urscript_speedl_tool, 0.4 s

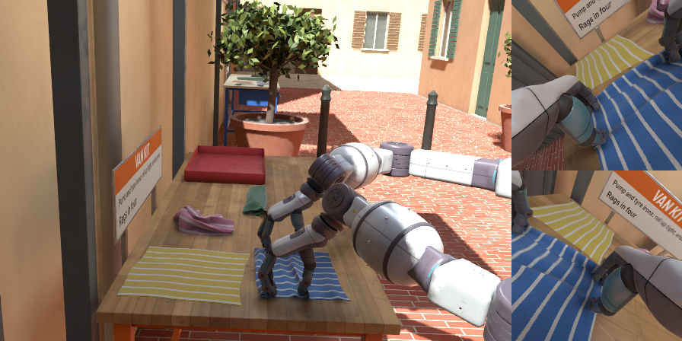R 101 588 1371, 0 100 0, -100 0 0, 40, tips 21 28 153, 30 89 155, 6 88 154. L 103 588 1135, -1 100 -1, 100 1 -1, 49, tips 22 -23 153, 30 -93 155, 6 -93 155. Base. Camera 1459, 1 26 97, 100 -4 0

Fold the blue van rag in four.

speedl(in_tool([0.000, 0.000, 0.000, 0.00, 0.00, 0.00]), a=5) # right
rq_move(166) # right
set_thumb([0.002, -0.003, 0.001]) # right
set_index([0.000, 0.000, 0.000]) # right
set_middle([0.000, 0.000, 0.000]) # right
speedl(in_tool([0.000, 0.000, 0.000, 0.00, 0.00, 0.00]), a=5) # left
rq_move(143) # left
set_thumb([-0.004, 0.006, 0.000]) # left
set_index([0.000, -0.003, 0.000]) # left
set_middle([-0.003, -0.001, 0.001]) # left
set_base([0.000, 0.000, 0.000])
